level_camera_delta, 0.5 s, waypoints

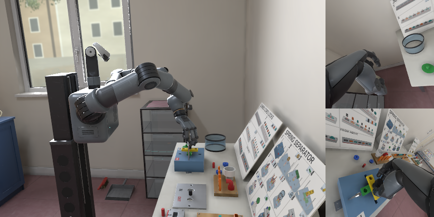R 114 454 1249, 0 100 -2, 45 -2 -89, 34, tips 17 22 124, 26 72 124, 6 72 124, -13 40 66. L 76 359 1624, 1 100 0, -97 1 -22, 23, tips 18 -19 108, 26 -73 109, 6 -44 75, -13 -40 66. Base. Camera 573, -1 22 98, 100 5 0

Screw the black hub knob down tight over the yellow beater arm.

R499500500501382501499t500500499i500500500m500501500r500500500 L500500500500500500501t500500500i500500500m500500499r500500500 B500500500
